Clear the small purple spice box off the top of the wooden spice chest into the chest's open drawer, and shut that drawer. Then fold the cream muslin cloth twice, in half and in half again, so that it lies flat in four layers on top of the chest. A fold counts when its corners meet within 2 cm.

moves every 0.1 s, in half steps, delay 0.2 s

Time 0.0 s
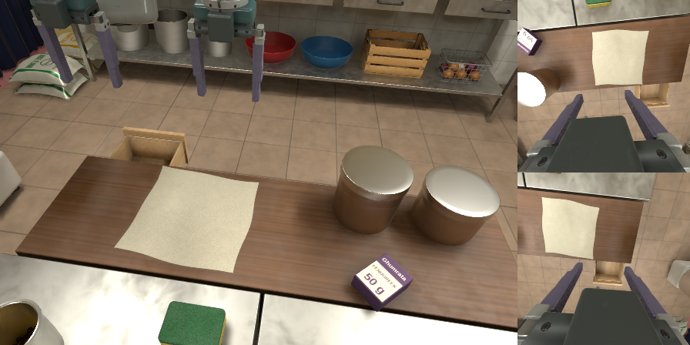C545 R428580376500600500401500515080e376531393 L487580367500600500401500515080e531528400

hold
R500502500 L500502500
R500510500e500510500 L500510500e500510500
R500522500e500522500 L500522500e500522500
R500532500e500532500 L500532500e500532500
R500538500e500538500 L500538500e500538500
R500548500e500546500 L500546500e500544500
R500556500e498552500 L500556500e502550502
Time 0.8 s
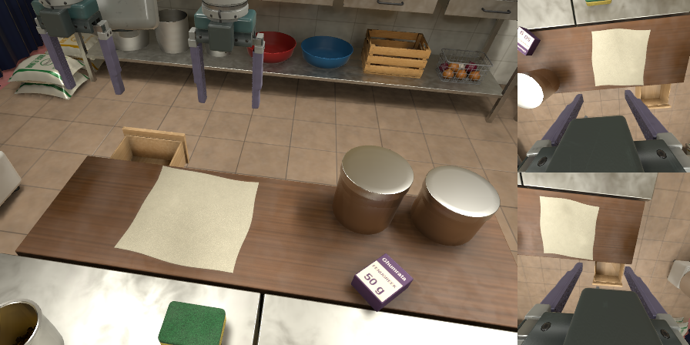C545 R428584376500600500401500515080e376535393 L487584367500600500401500515080e531532400

R500554500e498552500 L500554500e500550500
R500546500e500546500 L500548500e500546500
R500542500e500542500 L500542500e500544500
R500542500e500542500 L500544500e500544500
R500542500e500542500 L500542500e500542500
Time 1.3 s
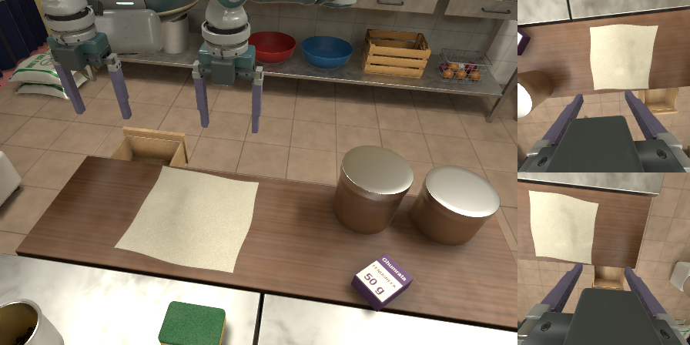C545 R428597376500600500401500515080e376548393 L487597367500600500401500516080e531544400

R500538500e500540500 L500538500e500538500
R500538500e500538500 L500538500e500538500
R500538500e500538500 L500538500e500538500
R500540500e500538500 L500538500e500538500
R500536500e500536500 L500534500e500536500
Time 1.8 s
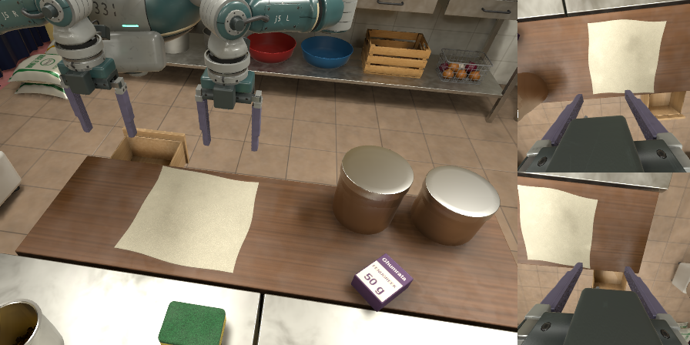C545 R428608376500600500401500515080e376558393 L487608367500600500401500516080e531555400

R500534500e500536500 L500536500e500536500
R500534500e500536500 L500536500e500536500
R500536500e500536500 L500538500e500536500
R500536500e500536500 L500536500e500536500
R500536500e500536500 L500534500e500536500
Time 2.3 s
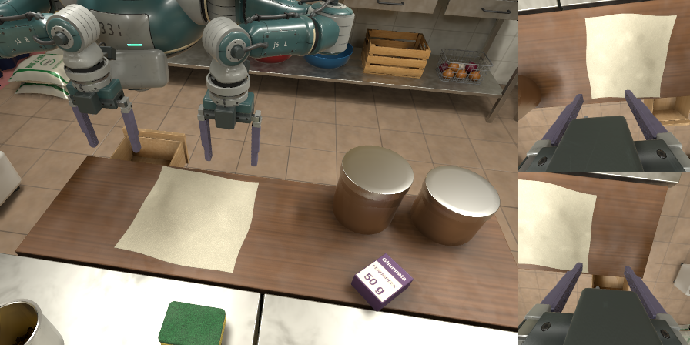C545 R428617376500600500401500515080e376568393 L487617367500600500401500516080e531565400

R500536500e500536500 L500534500e500536500
R500536500e500536500 L500536500e500536500
R500536500e500536500 L500536500e500536500
R500534500e500534500 L500534500e500536500
R500534500e500536500 L500536500e500536500
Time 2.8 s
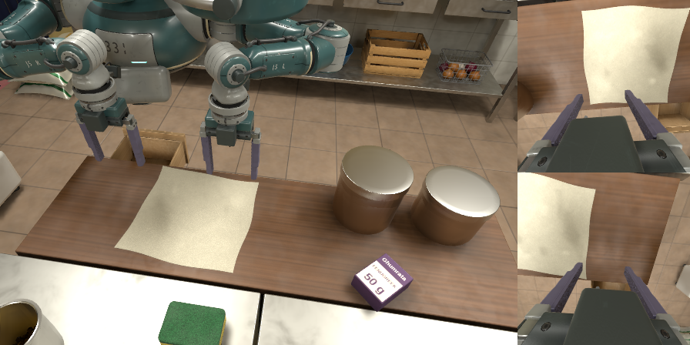C545 R428627376500600500401500515080e376577393 L487627367500600500401500515080e531574400

R500534500e500536500 L500536500e500536500
R500532500e500534500 L500532500e500534500
R500524500e500528500 L500522500e498532500
R500512500e500516500 L500512500e498520500
hold
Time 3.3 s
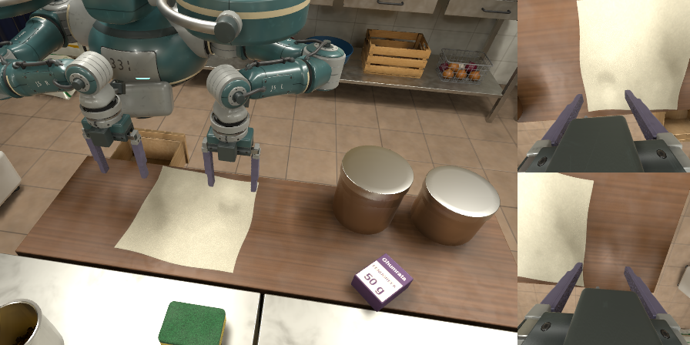C545 R428636376500600500401500515080e376587393 L487636367500600500401500516080e531583400

hold
hold
hold
L502500496498498500460
L519498474492492497500
L538498450485486494500
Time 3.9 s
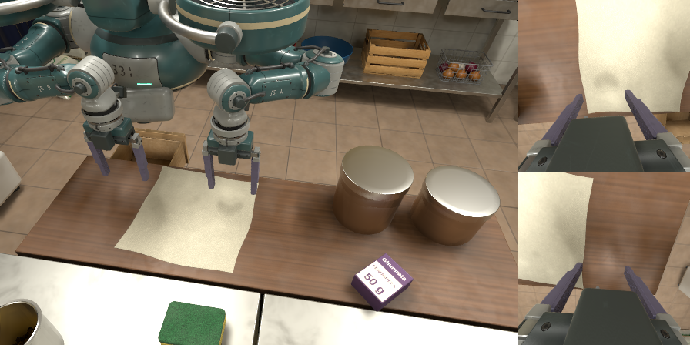C545 R428637376500600500401500515080e376589393 L487637367500600500401500515080e531586400

L552496432479480493500
L559496422475476491500
L562494419473474491500
L564494419473474491500
L566494421473474491500
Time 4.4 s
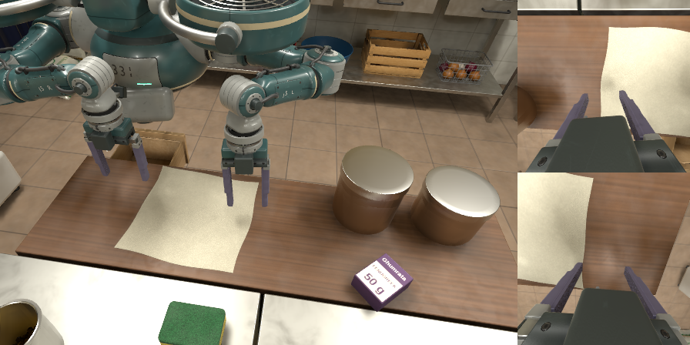C545 R428637376500600500401500515080e376589393 L497636354505599487400505501054e532586402

L565494425473476491500
L569492429471476491500
L570492434471474491500
L573492440473474491500
L573492444473474491500
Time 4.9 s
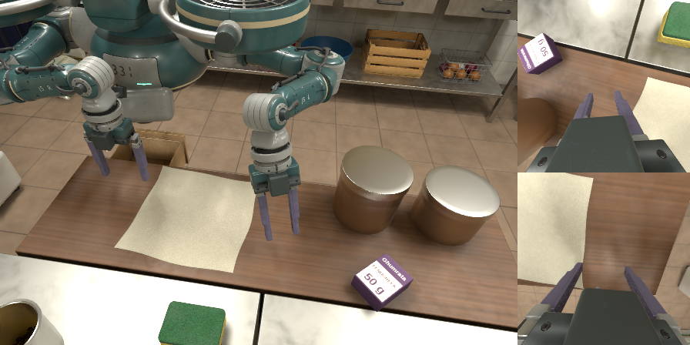C545 R428637376500600500401500515080e376589393 L514635335518593467403510477040e532587402

L574490448473474491500
L576490452471474491500e502500500
L577490459471476491500
L581490463471474491500
L581490465473474491500
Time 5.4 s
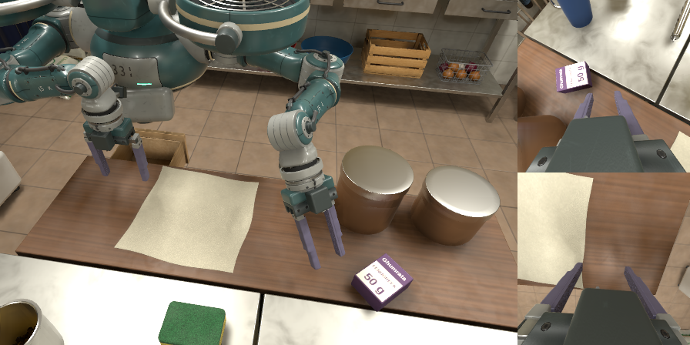C545 R428637376500600500401500515080e376589393 L533633321534581453412509453040e531588401

L579490465473476491500
L572492468475478491500
L561494475479480493500
L536494484488488497500
hold
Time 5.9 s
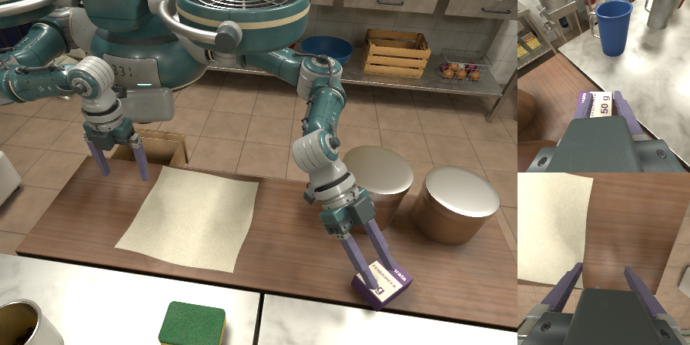C545 R428637376500600500401500515080e376589393 L554630312551566445425503433040e530590400

hold
L498500500498500500500
hold
hold
L513508491498500496500
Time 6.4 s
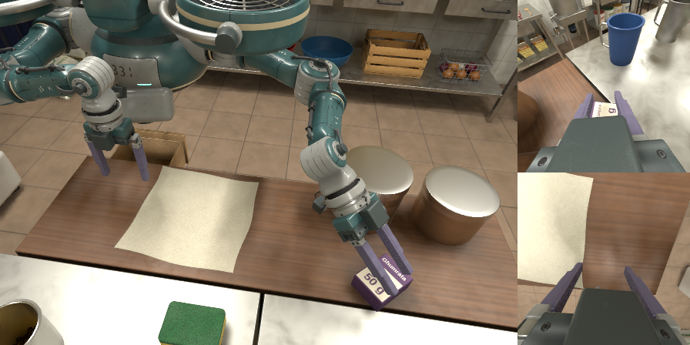C545 R428637376500600500401500515080e376589393 L559630310555562444429500429040e529590399

L528516481495498493500
L537524474491498493500
L539528474491498493500
L528530483495500493500
L513530491
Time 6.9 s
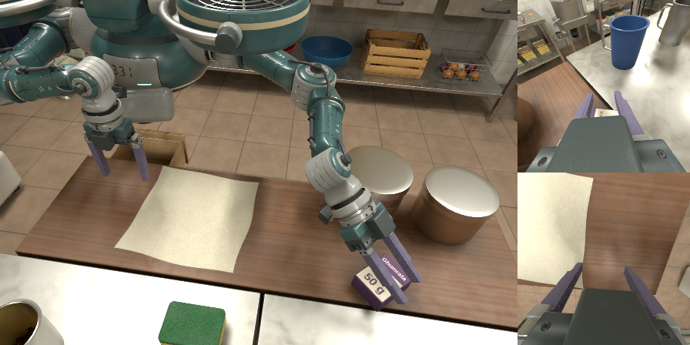C545 R428637376500600500401500515080e376589393 L563633307558558443430500429040e527592396

L504528498
L500524500
L493516507
L486506515500498500500
L481500526500488500500
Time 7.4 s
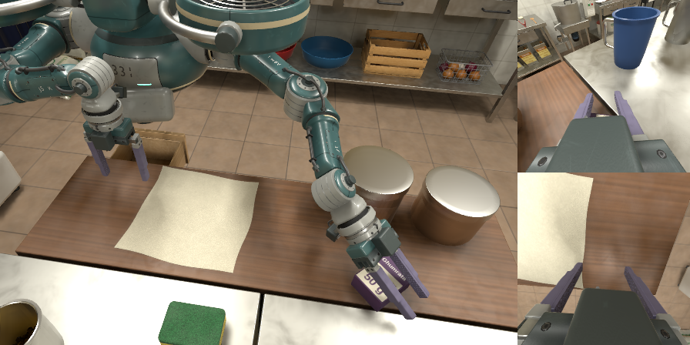C545 R428637376500600500401500515080e376589393 L567640304560555441430500429040e523596394

L478500534500478500500e507492507
L476500537500468502500
L477500540502462502500
L474500537503460506500
L472502535505460509500
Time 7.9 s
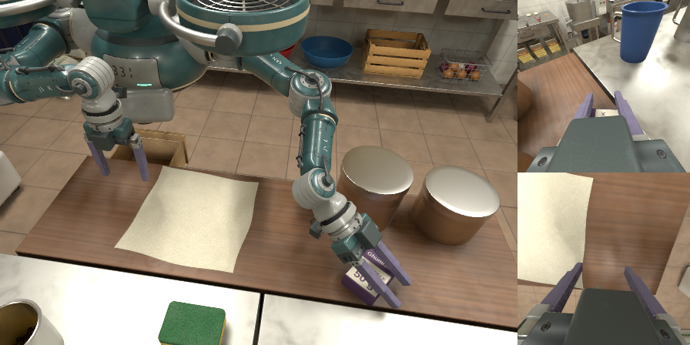C545 R428638376500600500401500515080e376589393 L562641311567555450440500420040e525596395

L470504533505462511500
L466504530505462513500
L465504528505462513500
L459504523503464512500
L450504518504478515500
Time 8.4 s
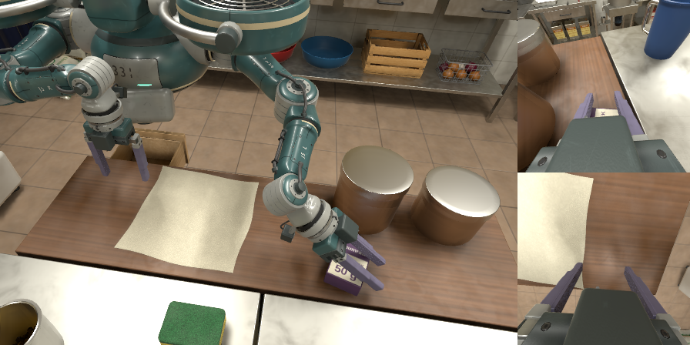C545 R428637376500600500401500515080e376589393 L555641320575562477472500404040e517596388

L440504511504492519500
L445504508502500516500
L455504505500500514500
L475502503
L490502501
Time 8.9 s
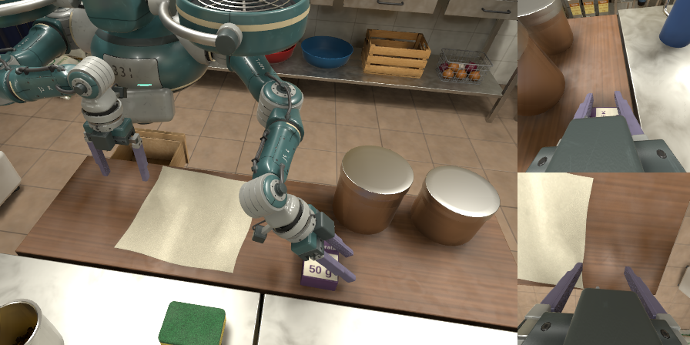C545 R428637376500600500401500515080e376589393 L542641324569572492488500401040e510595384

hold
hold
L506480501502504500540
L508460499502510502500
L506458499504520504500e536476520
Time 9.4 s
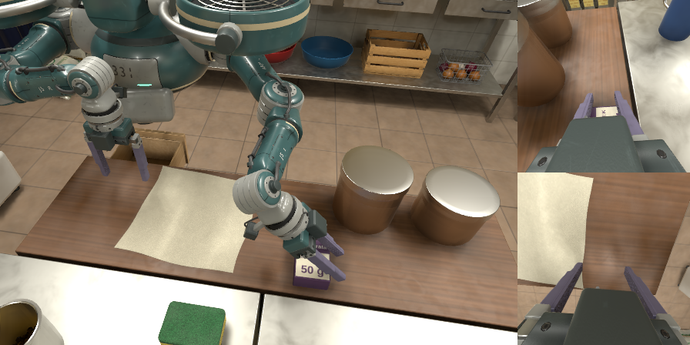C545 R428637376500600500401500515080e376589393 L539642325566574492488500401040e510595384

L500470502506530505500e545482527
L496482504506536503500e548488534
L494490503506538505500
L492494503507538505500
L490496503507538505500
